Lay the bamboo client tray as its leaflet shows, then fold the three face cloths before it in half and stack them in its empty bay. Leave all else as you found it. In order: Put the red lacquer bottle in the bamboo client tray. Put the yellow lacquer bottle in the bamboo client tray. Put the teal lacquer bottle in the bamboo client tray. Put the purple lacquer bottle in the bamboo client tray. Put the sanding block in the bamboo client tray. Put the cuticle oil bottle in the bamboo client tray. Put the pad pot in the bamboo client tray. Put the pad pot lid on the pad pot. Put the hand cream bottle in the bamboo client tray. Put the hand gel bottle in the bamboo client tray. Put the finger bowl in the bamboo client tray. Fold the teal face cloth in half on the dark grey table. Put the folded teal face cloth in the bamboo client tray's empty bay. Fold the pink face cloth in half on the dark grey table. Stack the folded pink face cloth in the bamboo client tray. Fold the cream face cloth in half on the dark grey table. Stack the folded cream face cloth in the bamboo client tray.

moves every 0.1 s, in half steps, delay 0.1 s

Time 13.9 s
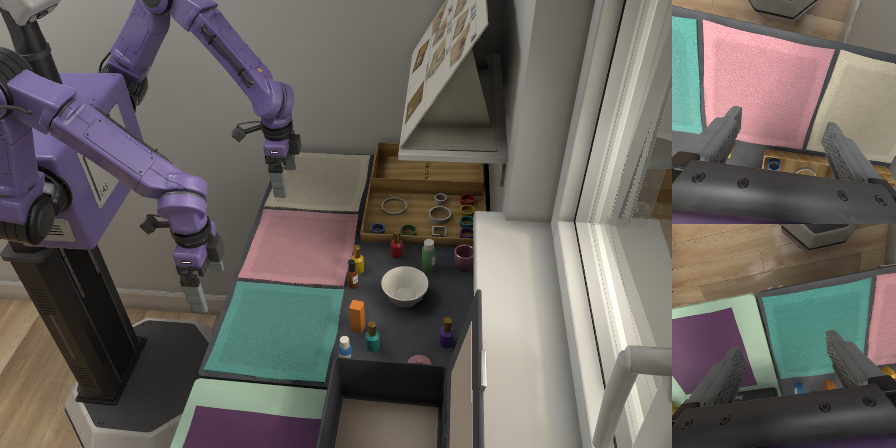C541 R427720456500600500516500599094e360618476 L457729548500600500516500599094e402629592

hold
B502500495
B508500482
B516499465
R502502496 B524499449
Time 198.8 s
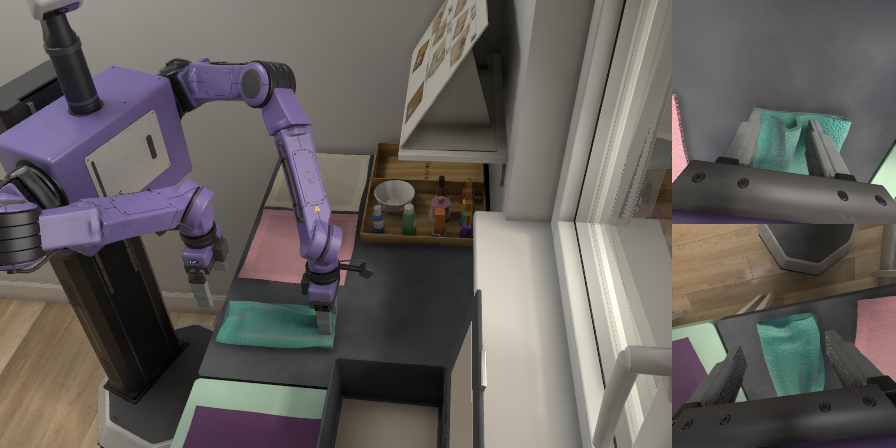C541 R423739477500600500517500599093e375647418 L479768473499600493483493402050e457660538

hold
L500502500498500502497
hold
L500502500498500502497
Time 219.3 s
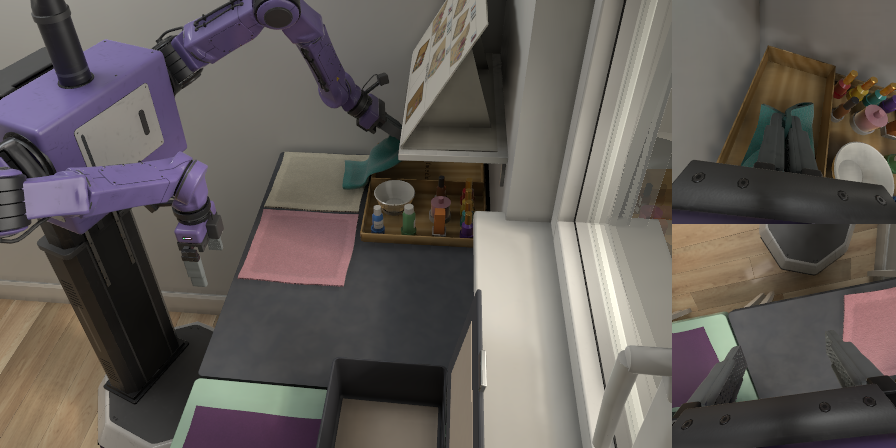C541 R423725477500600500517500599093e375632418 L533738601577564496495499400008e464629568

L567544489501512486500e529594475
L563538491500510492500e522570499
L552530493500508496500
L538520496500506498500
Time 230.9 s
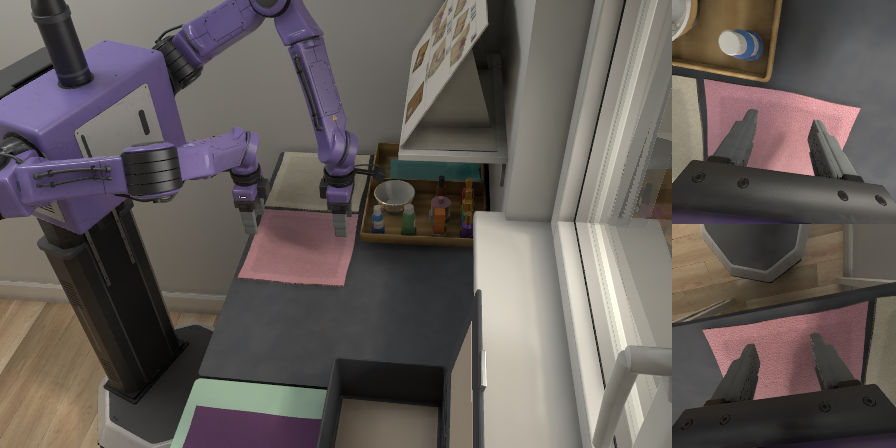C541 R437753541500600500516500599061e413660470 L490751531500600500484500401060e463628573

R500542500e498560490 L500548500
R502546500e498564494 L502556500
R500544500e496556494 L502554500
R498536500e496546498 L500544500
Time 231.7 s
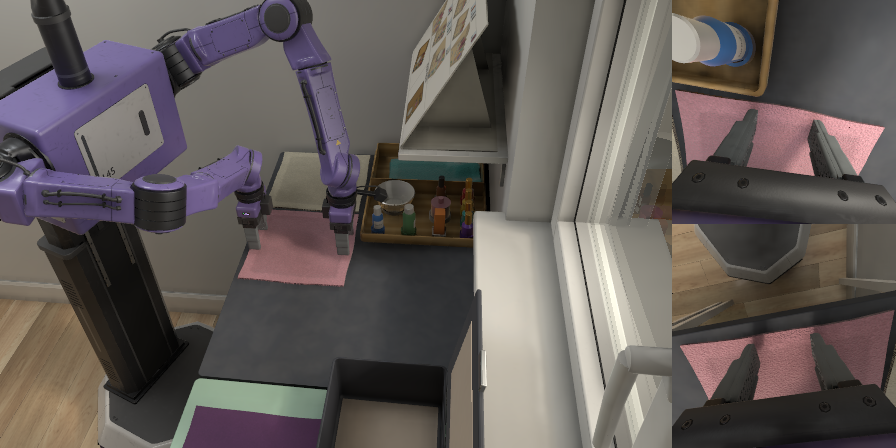C541 R437766541500600500516500599061e412676468 L490766531500600500484500401060e468638567

R500514500 L500516500
hold
R500502500
L500502500
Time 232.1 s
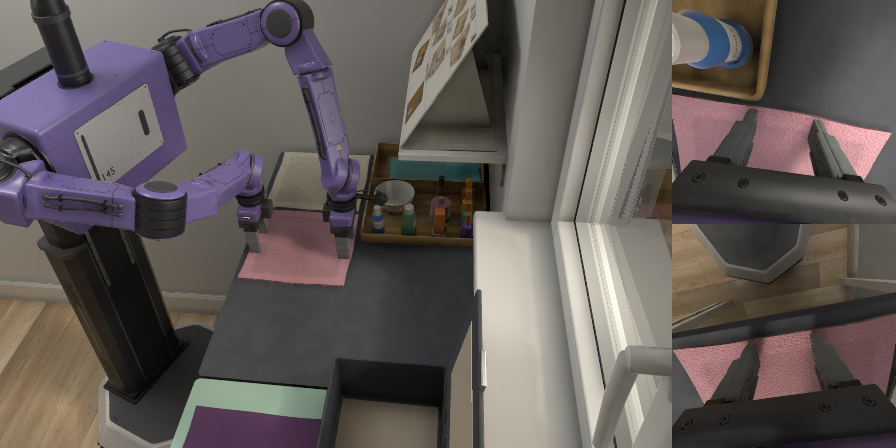C541 R437768541500600500516500599061e411680468 L490768531500600500484500401060e468640566

hold
R500500500500500500497 L500502500500500500497
R500500500500500500508e498508498
R500500500500500500508e496512494 L500502500500500500497
R500502500e496514496
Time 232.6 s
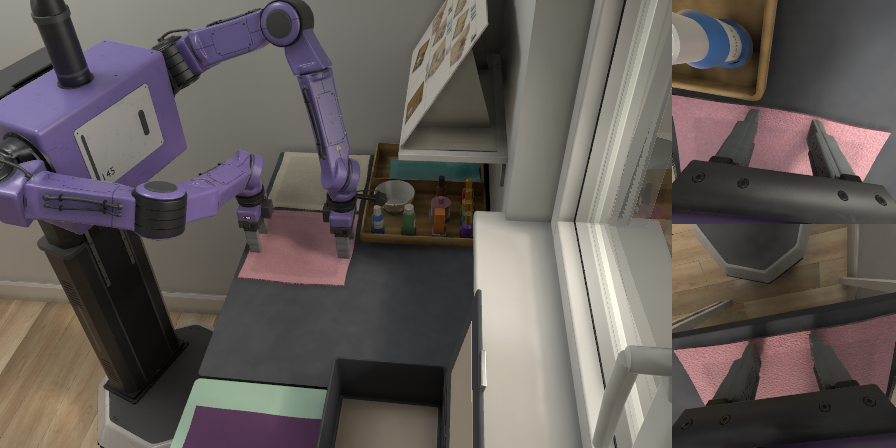C541 R437768541500600500516500599058e411680468 L490768531500600500484500401057e468640566

R500502500500500500508 L500502500500500500497
hold
R500500500500500502497 L500502500500500500497
hold
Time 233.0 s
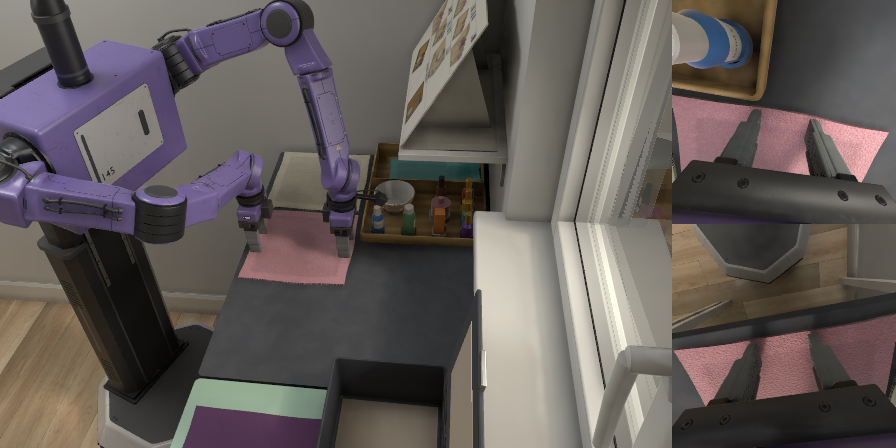C541 R437768541500600500516500599056e411682467 L490768531500600500484500401052e468640566

R500502500500500500497 L500502500500500500497
R500502500
R500502500500500500497 L500502500500500500497
hold
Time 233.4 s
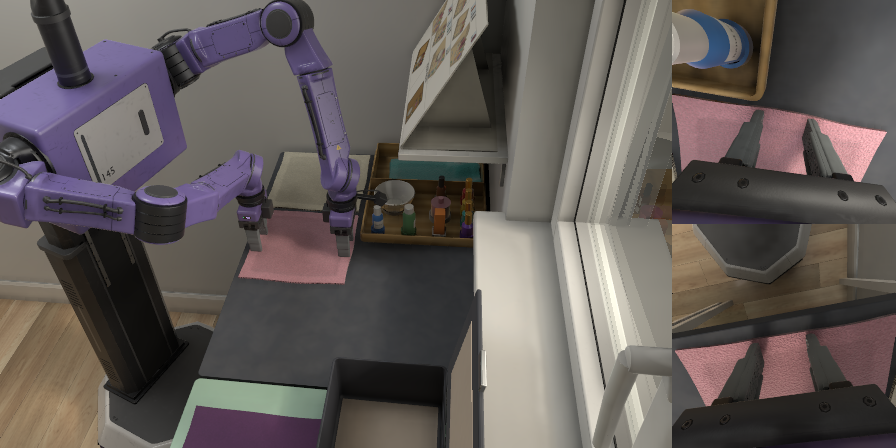C541 R437768541500600500516500599051e411682467 L490768531500600500484500401047e468640566

R500500500500500500497 L500502500500500500497
hold
R500502500500500500497 L500502500500500500497
hold
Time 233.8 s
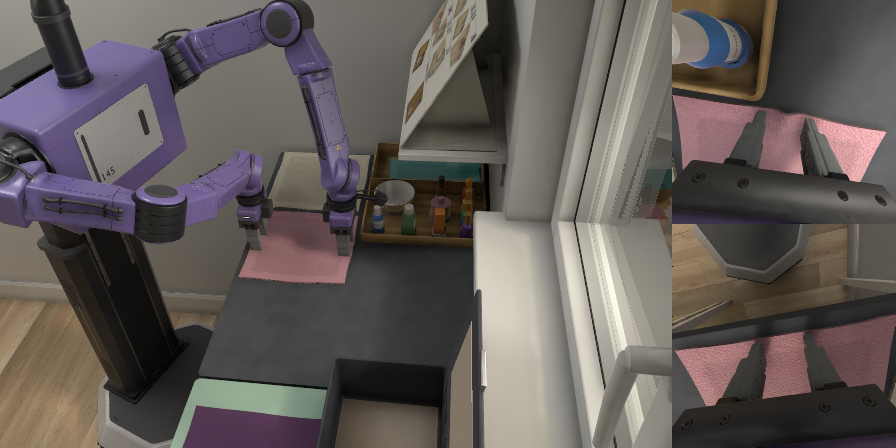C541 R437768541500600500516500599045e411682467 L490768531500600500484500401041e468640566

R500502500500500500497 L500502500500500500497
hold
R500500500500500500497 L500502500500500500497
hold
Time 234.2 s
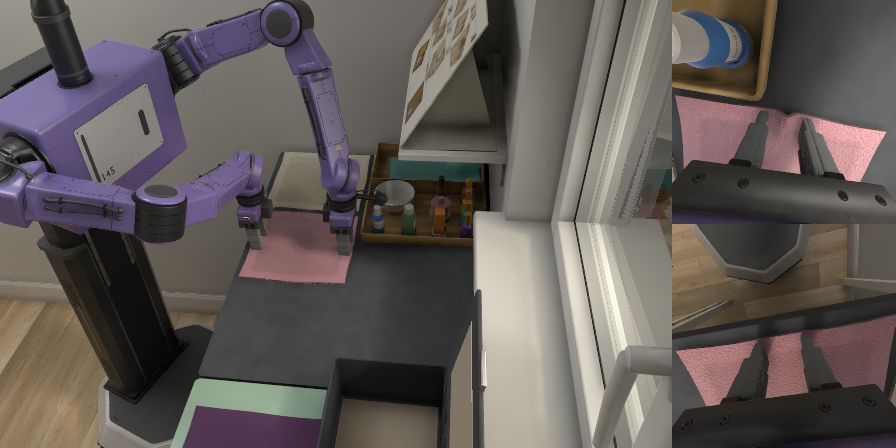C541 R437768541500600500516500599040e411682468 L490768531500600500484500401036e468640566

R500500500500500500497 L500502500500500500497
hold
R500502500500500500497 L500502500500500500497
hold
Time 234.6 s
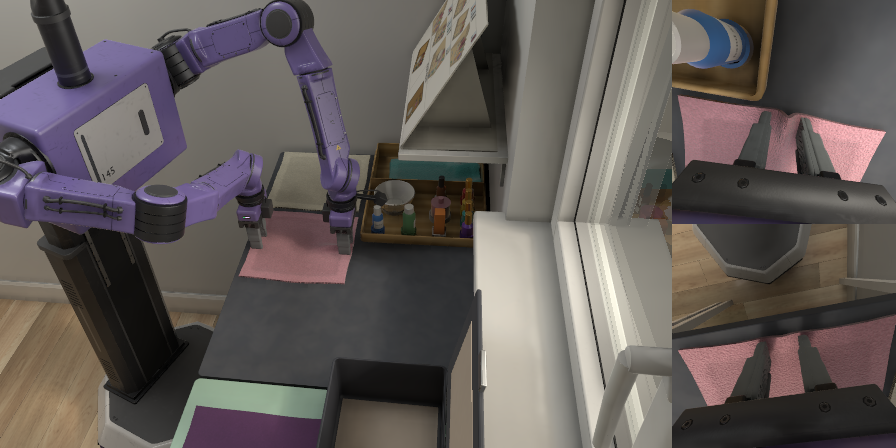C541 R437768541500600500516500599034e411682468 L490768532500600500484500401031e468640566

R500502500500500500497 L500502500500500500497
hold
R500500500500500500497 L500502500500500500497
hold
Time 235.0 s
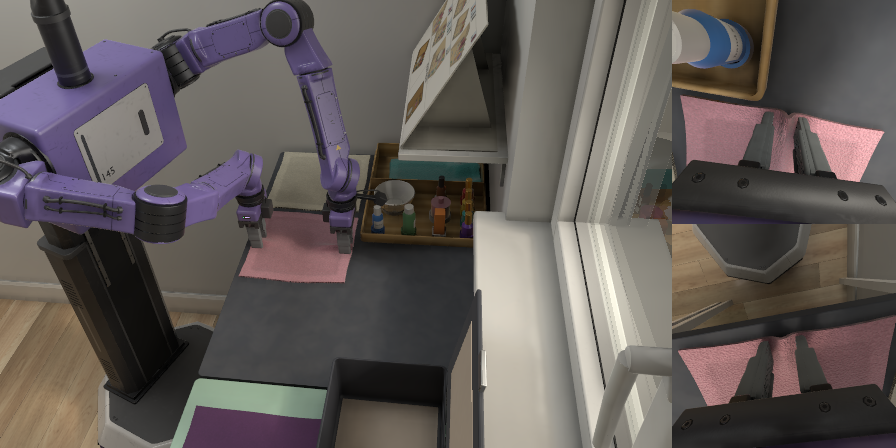C541 R437768541500600500516500599029e411682468 L490768532500600500484500401026e468640566

R502500500500500500497 L500502498500500500497
hold
R500502500500500500497 L500502498500500500497
hold
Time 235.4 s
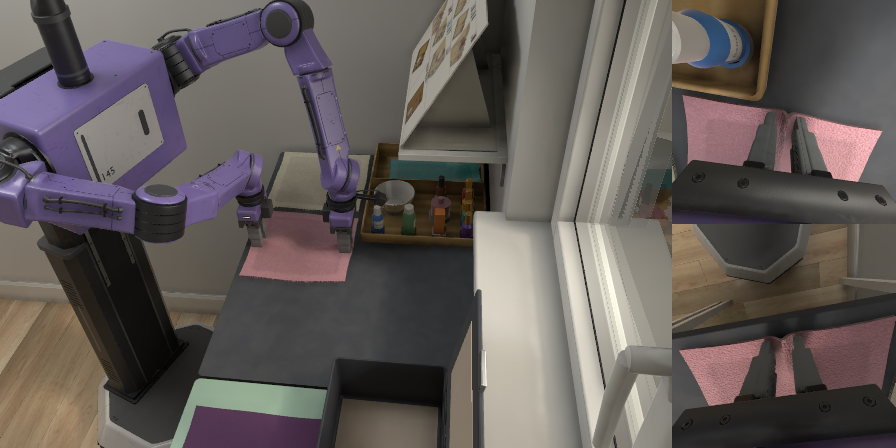C541 R437768541500600500516500599023e411682468 L490768532500600500484500401021e468640566

R500502498500500500497 L500502500500500500497
hold
R500500500500500502497 L500502500500500500497
hold
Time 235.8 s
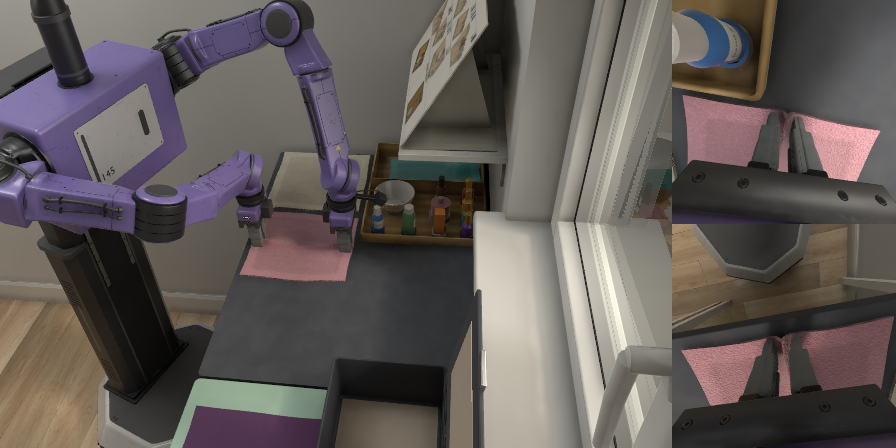C541 R437768541500600500516500599017e411682467 L490768531500600500484500401015e468640565

R500502500500500500497 L500502500500500500497
hold
R500502500500500500497 L500502500500500500497
hold
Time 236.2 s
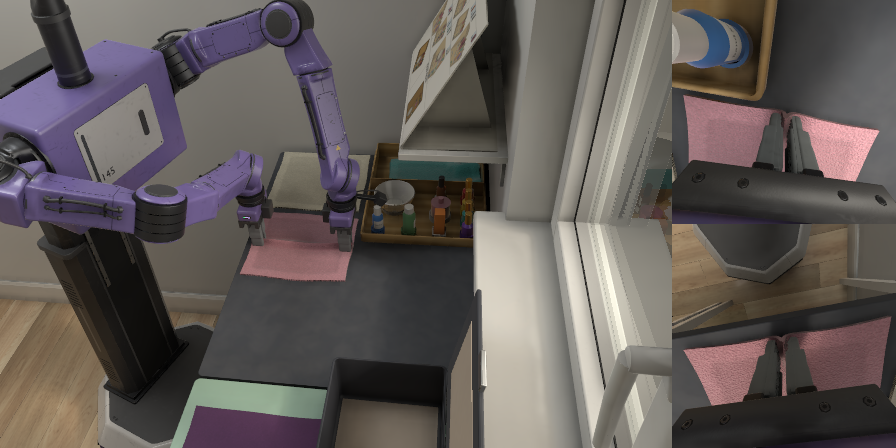C541 R437768541500600500516500599012e411682468 L490768531500600500484500401010e468640565

R500500500500500500497
hold
hold
hold
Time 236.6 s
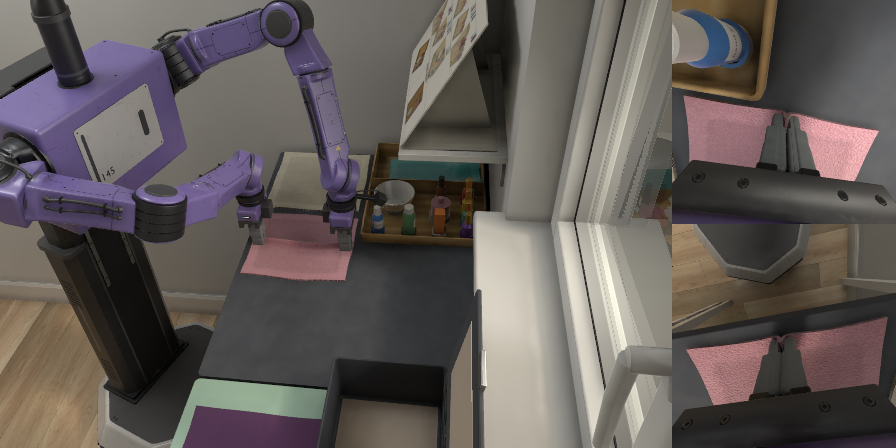C541 R437768541500600500516500599005e411682468 L490768531500600500484500401006e468640565

hold
R500502500500500500508
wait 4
R500498500500500500504 L500498500500500500497
R500492498 L500494502
R500486498502500500500 L500488502
R500478500504500500500 L500480504502500500500
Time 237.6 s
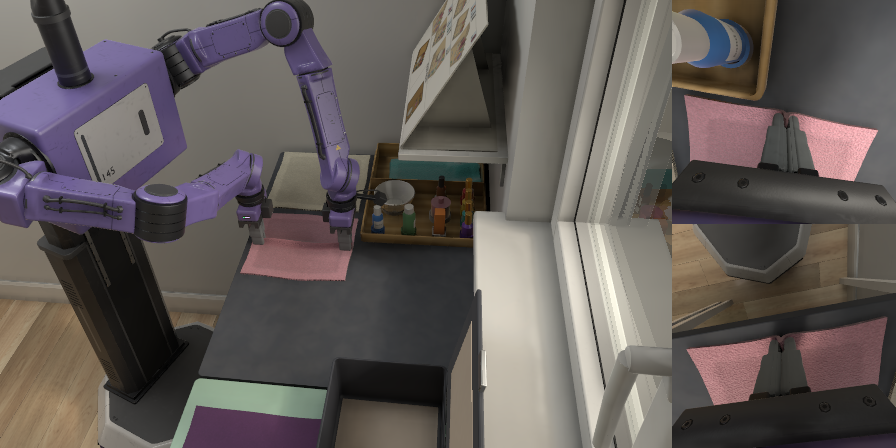C541 R437768541500600500516500599005e411681467 L490768532500600500484500401004e468639566

R500462502508500500500e501486478 L500464502506500500500
R500446504510500498500e500480468 L500448504510500498504
R502434506514500499500e500476466 L500436506514500499500
R502430510518500497500e498478464 L502430510518500497500
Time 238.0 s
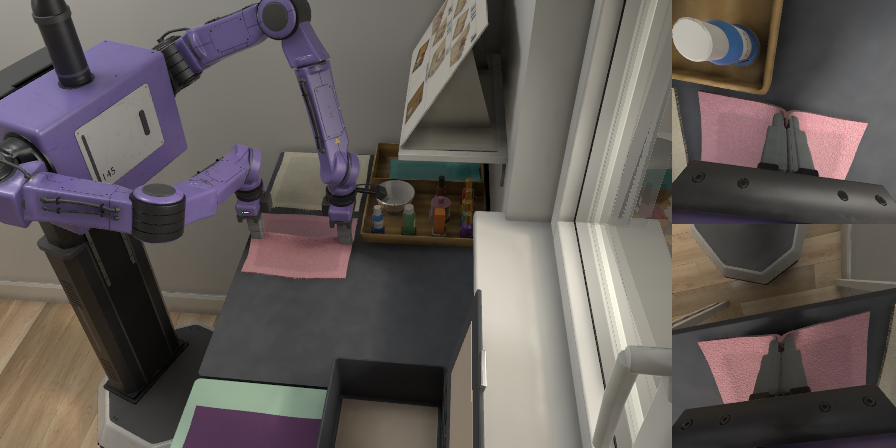C541 R437762541500600504516496599005e411679464 L490762532500600503484503401004e466635566

R501434516522500497500e496480462 L501432514520500497500
R503440522524500495500e494490464 L503438520524500495500
R505448524524500497500e493498470 L505444524526500497500
R505452526524500497500e491504470 L505450526526500497500
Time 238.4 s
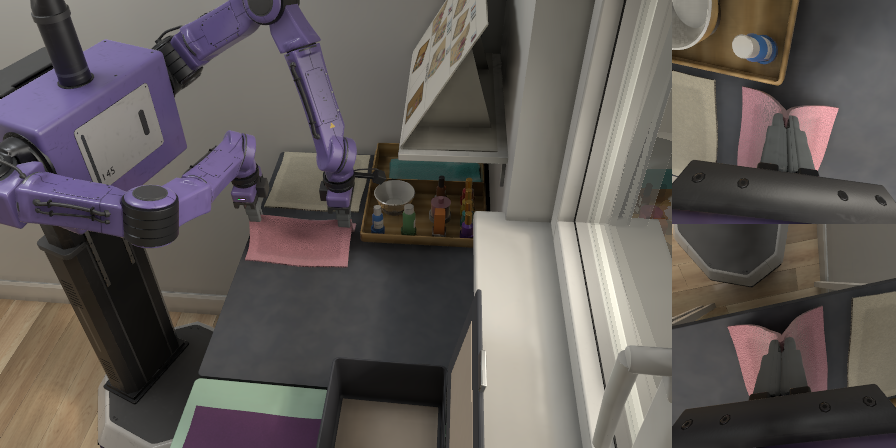C541 R437750544503599516516484597005e410675457 L490750535503599515484515402004e461626564

R505456526524500495500e491510474 L505454526526500497500
R505458526524500495500 L505458528526500495500
R505460526524500495500 L505460526526500495500
R503462524524500497500 L503462524524500495500
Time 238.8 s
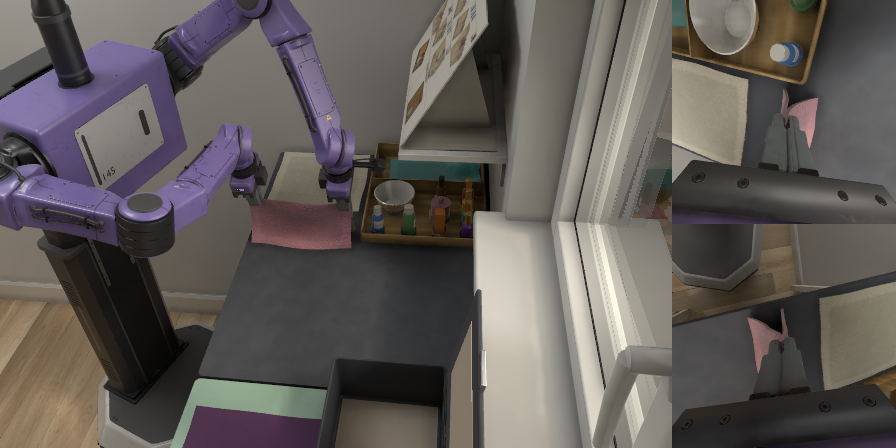C541 R438741548505595530515469594005e409676453 L491742539505595530485531406004e456622561

R503470518520500497500 L503468518518500497500
R501478514514500499500 L501476514514500499500
R502486508508500498500 L502486508
R500494504
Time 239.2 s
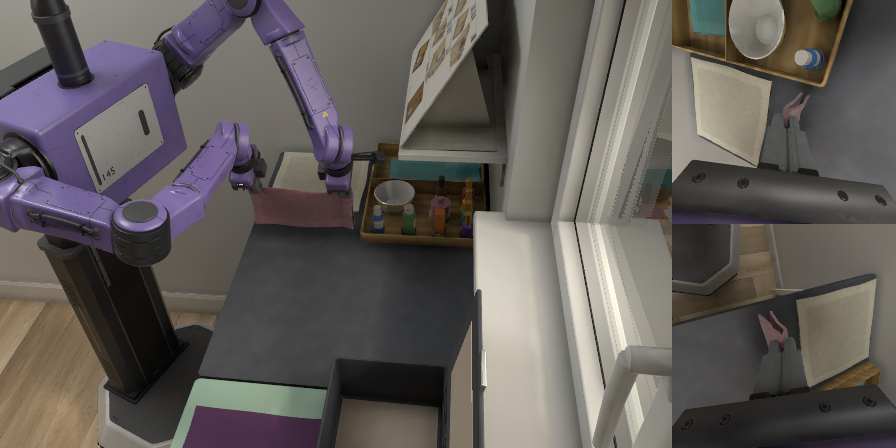C541 R439735552507591542514458589005e408677450 L492735543507591541485542410004e453619558

hold
hold
L500500500502500498500
R500500500
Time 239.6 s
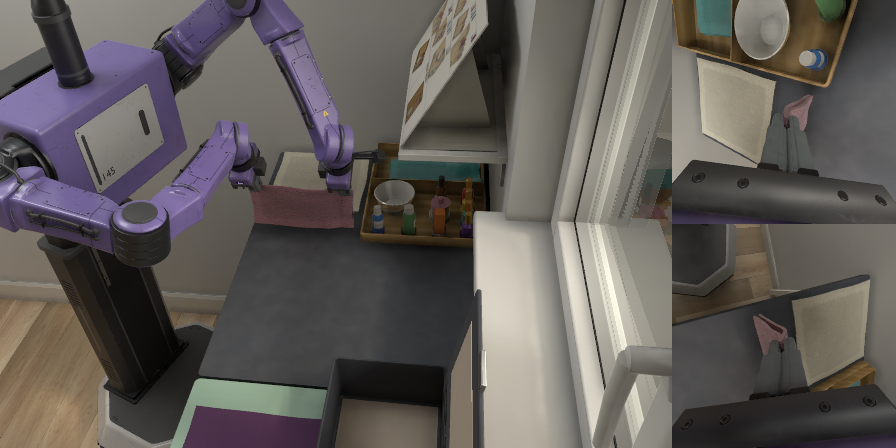C541 R439735552507590543514456589005e408677449 L492735544507590543485543411004e453619557

hold
hold
hold
R498506490506500498500 L496506490506500500500
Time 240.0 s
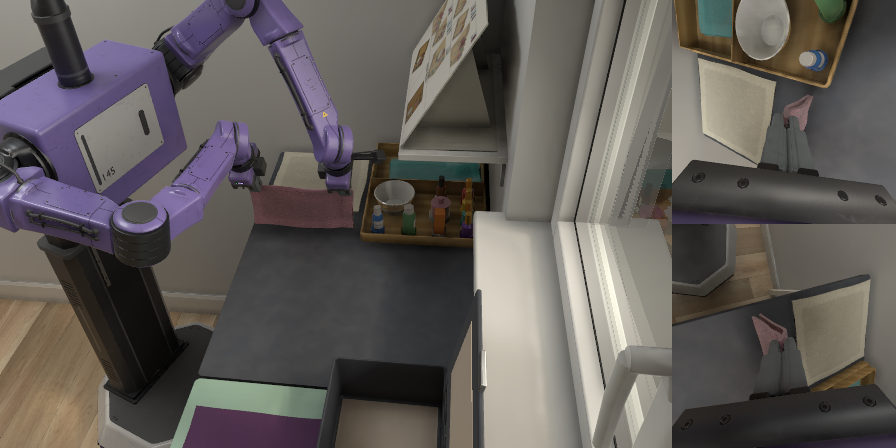C541 R439735552507590543514456589005e408677450 L492735544507590543486544411004e453619557

R495512478512500499500 L495512478512500499500
R494520462520500497500e463548440 L494520464520500497500
R492524452526500497500 L492524452524500495500
R489532445528500495500 L491532443528500495500
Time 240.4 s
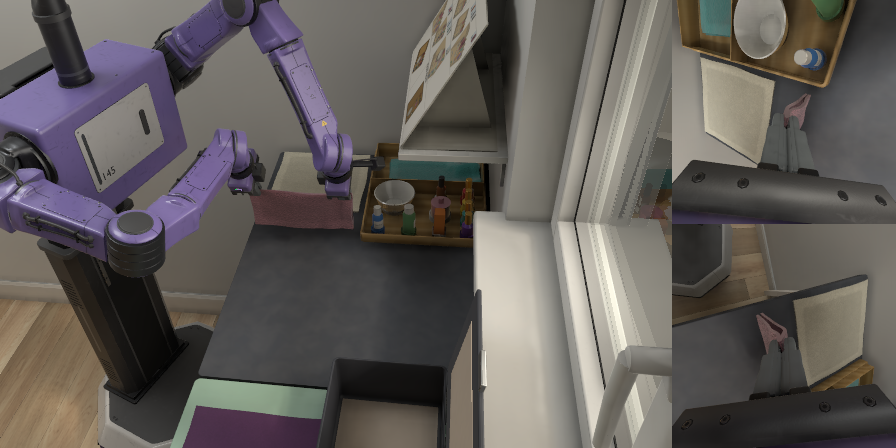C541 R438736549508587548514451586005e405681444 L492737541508587549486549414004e452622551

R489538441528500495500 L489538441528502495500
R489544441528500495500 L489544439528502495500
R489548441526500495500e417560440 L489548439526502495500e501594442
R489550441524500497500e418556452 L489550441522500495500e512602463
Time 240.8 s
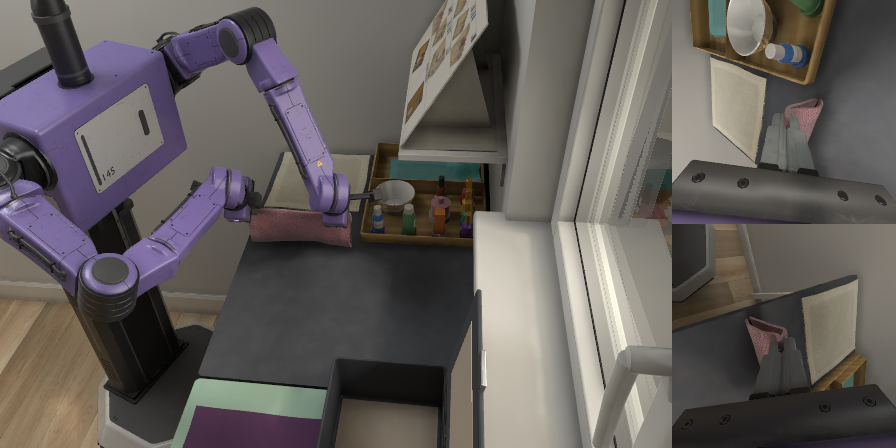C541 R437743539510577563512436576005e393691430 L490743530510577563487564424004e451635536

R491550443520500497500e424548460 L489552443520500495500e517604477
R493550448518500497500 L490552449516500497500e511606481
R492552454514500497500 L492552454514500497500e505606486
R492550456512500499500e464522490 L494550456510500496500e493600484
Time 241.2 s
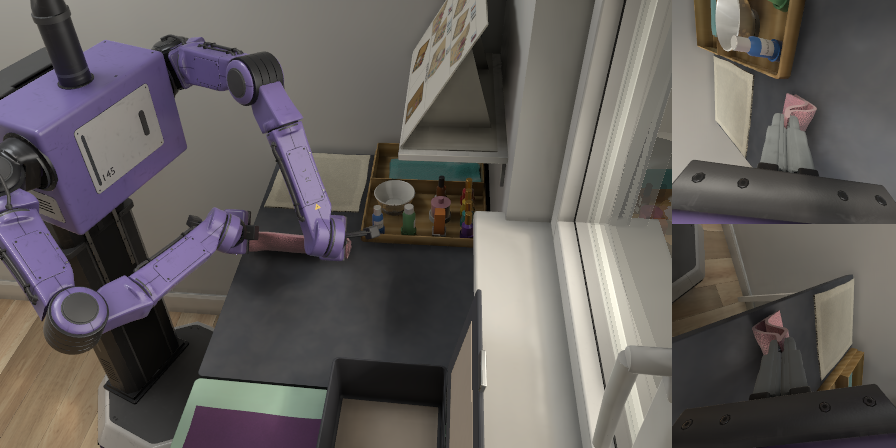C541 R435752529512568573511426567005e379700422 L488752520512568573489574433004e453654530

R492546458510500498500e454522490 L494546460510500496500e485598483
R494538466508500498500e460520494 L494538466508502498500e481584487
R493530474e468520498 L495530476
R497516488e484510499 L497516486
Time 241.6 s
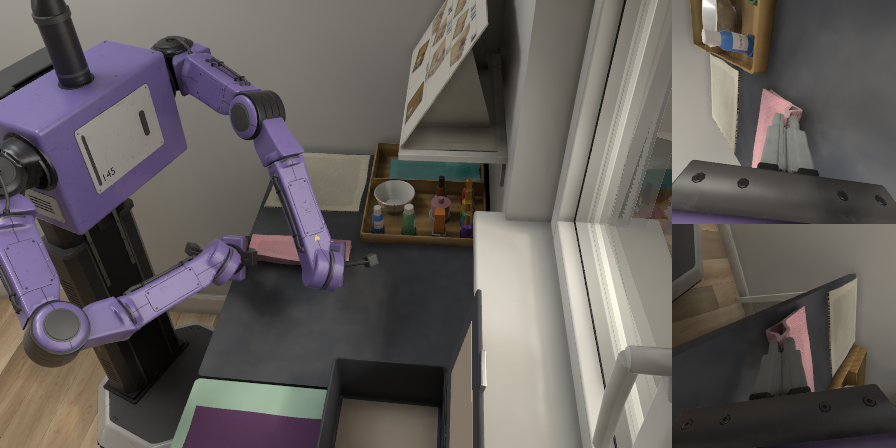C541 R434761521512563577510422562005e370705420 L487761512513562577490578438004e451672527

R500508494e492504500
R500502500502500500500e498502500 L500502500
hold
L500500502502498500500
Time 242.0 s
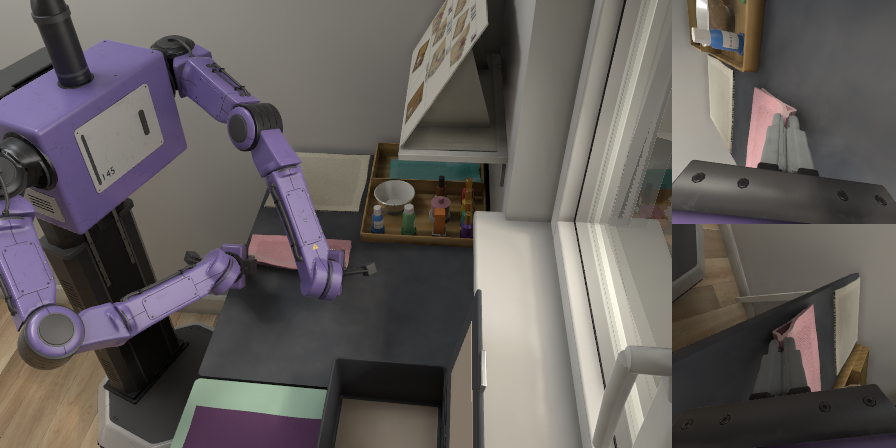C541 R433763519513562578510421561005e368706420 L486763510513562577490578439004e449676526

hold
hold
hold
hold
hold
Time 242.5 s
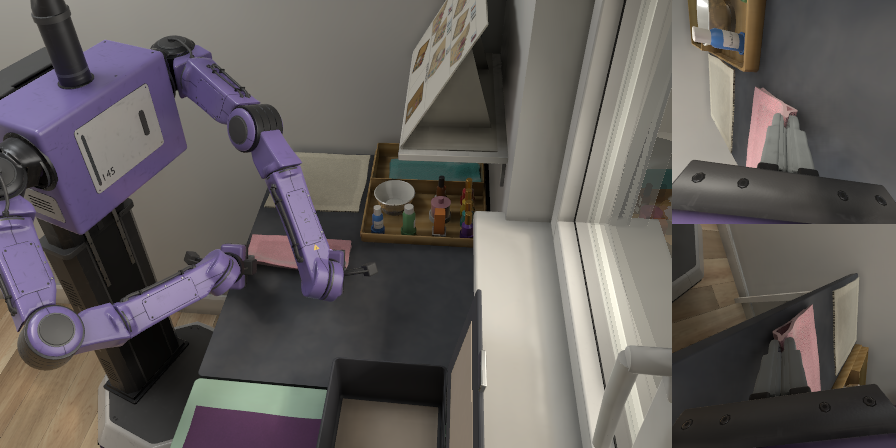C541 R433763519513561578510421561005e368706420 L486763510513562578490579439004e449677526

R500500494498500500500 L498500494498500500500
R499502488496500500500 L499502488496500500500
R497504484496500500500 L499504484496500500500
R497504486496500502500 L497504486496500502500
R498502490 L498502490
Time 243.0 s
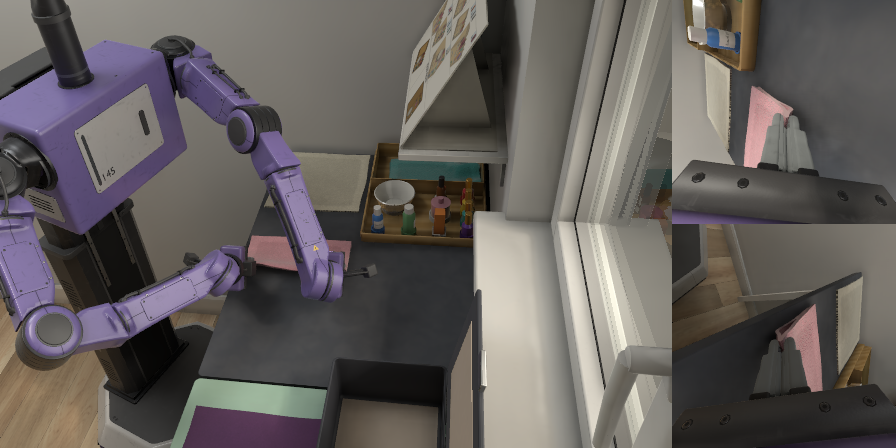C541 R433763517513563577510422562005e368705419 L486763508513563577490578438004e449678526

hold
hold
L500500500
hold
R500500500500500500518 L500500500500500500518
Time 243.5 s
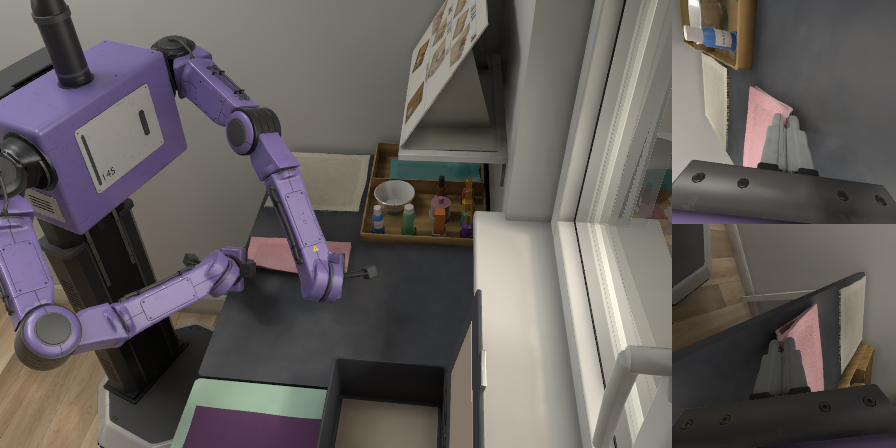C541 R433763516512564576510423563005e368704419 L486764507512564576489577437004e448679526

hold
hold
hold
L500498500498500500500
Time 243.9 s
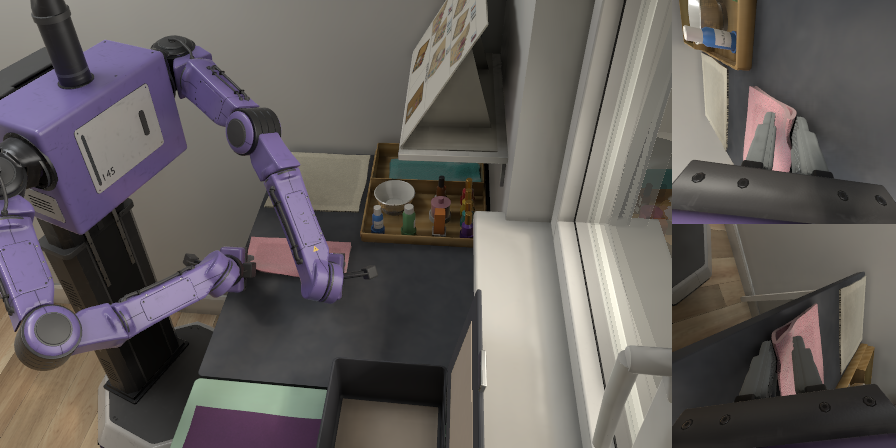C541 R433763516512564576510423563023e368704419 L486764507512564576489577437022e448679526

R498496496498500500500 L498494496496500500500
R496492490 L498490490492500500500
R497488486496500500500 L497486486488500501500
R497488486 L497484484486500501500
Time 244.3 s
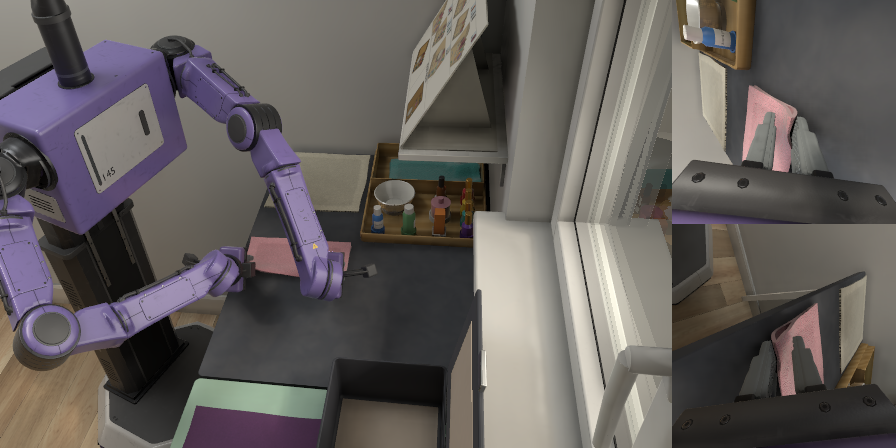C541 R433763515512565575510424564023e368704418 L486763506512567574489575434022e449676526

R497486486 L497484486486500503500
R499486486496500500500 L496486490488500503500
R499486486 L500486494486500503500
R497486486496500502500 L500484498482500503500
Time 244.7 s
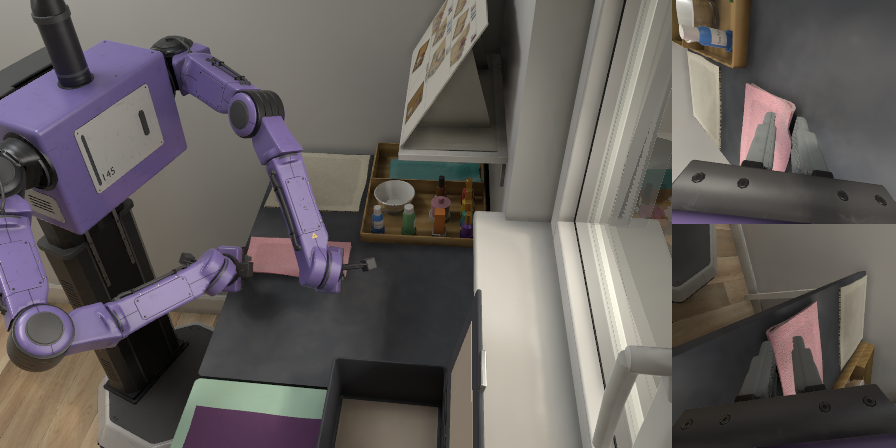C541 R432760512512566574510425566023e367701416 L485760504511573568488569428022e451669527

R495484484494500502500e492488490 L500480502476500503500
R495478480492500502500 L502476508472500505500
R493472476490500502500 L502474510468500506500
R493468470488500501500 L501474514464500506500
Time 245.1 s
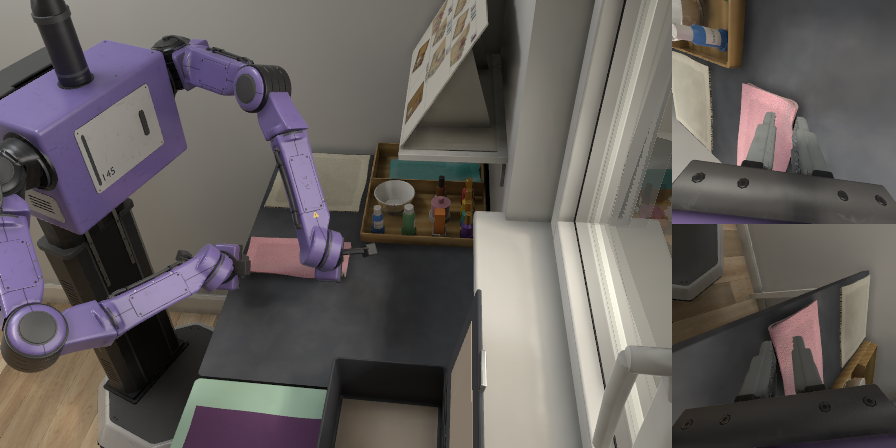C541 R431757509512569571511428568023e366699414 L486756505510582556487557419022e455658532

R492464466488500501500 L501476516464500506500e538432580
R492462464486500503500 L501478520464500506500e536442584
R492464466486500503500 L503484524464500506500
R492466468486500503500 L505490528464500506500
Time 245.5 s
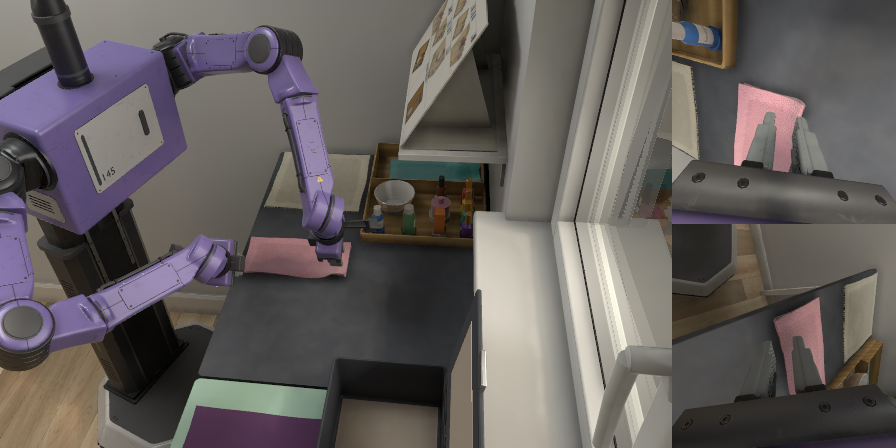C541 R430750503511575565512434574023e365692410 L486752508507593536485536408022e462645545

R491468472488500501500 L506496534464500508500
R493472474490500502500 L506500538466500508500
R495476478492498502500 L506502536468500506500
R497480482494498502500e494486494 L504502532472500505500
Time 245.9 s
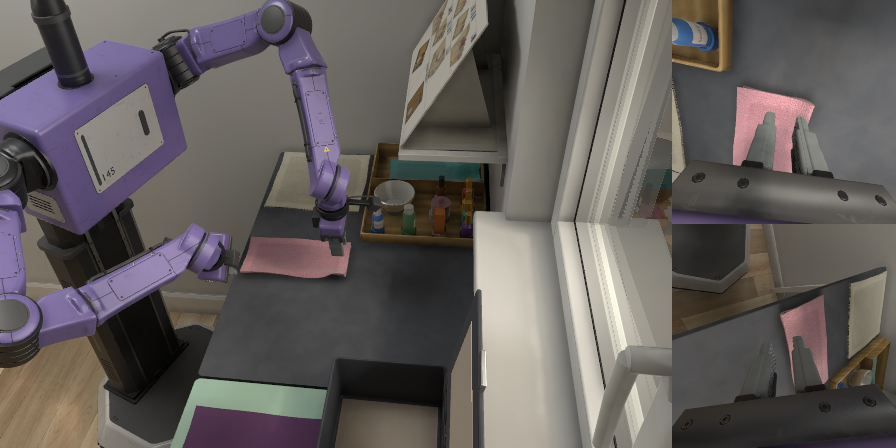C541 R429745497510580560513440579023e364686407 L487752514502599514483514402022e467639562

R497484486494500502500e496490496 L503502526478500503500
R497488488e496494498 L503502518486500503500
L502500510492500502500
hold
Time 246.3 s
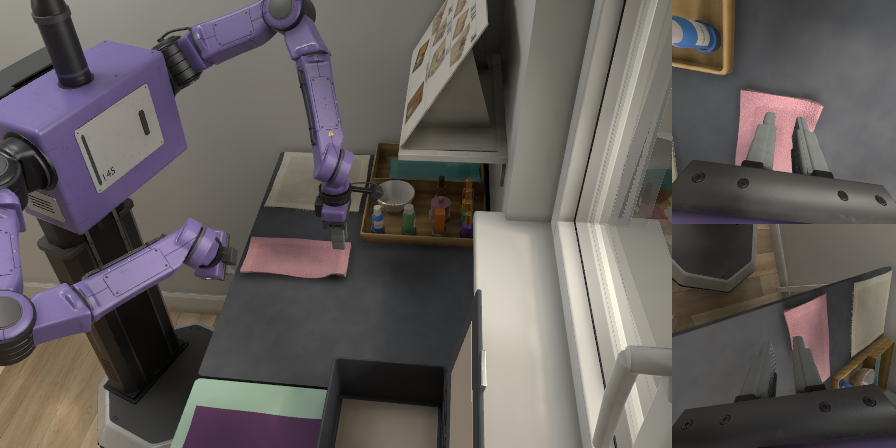C541 R428742495510582557513442581023e363683406 L488752518500600501483501401022e469639574

hold
hold
Le495490488
L498502500e486474463
